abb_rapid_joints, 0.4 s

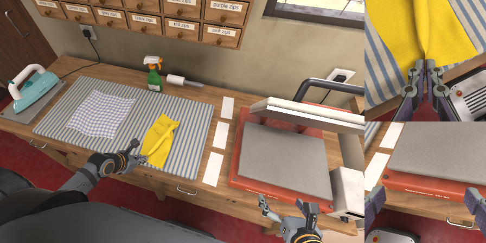R joints -60 40 134 -16 -22 -133, 324 -238 969, 77 17 -61, 19 -98 -4, 106. L joints -35 30 111 38 -40 158, 364 265 856, 52 -24 -82, -42 -91 0, 2. Torso joints 867. Camera 119 20 1589, 54 16 -83, 28 -96 0
T_ROB_R: MoveAbsJ [-60.2,40.3,134.2,-16.1,-22.0,-132.6], vmax, fine, tool0;
T_ROB_R: g_MoveTo 105.9;
T_ROB_L: MoveAbsJ [-34.9,29.5,110.7,37.9,-40.1,158.1], vmax, fine, tool0;
T_ROB_L: g_MoveTo 1.8;
Set_torso [866.7];

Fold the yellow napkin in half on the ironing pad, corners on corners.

T_ROB_L: MoveAbsJ [-34.9,29.5,110.7,37.9,-40.2,158.1], vmax, fine, tool0;
T_ROB_L: g_MoveTo 21.8;
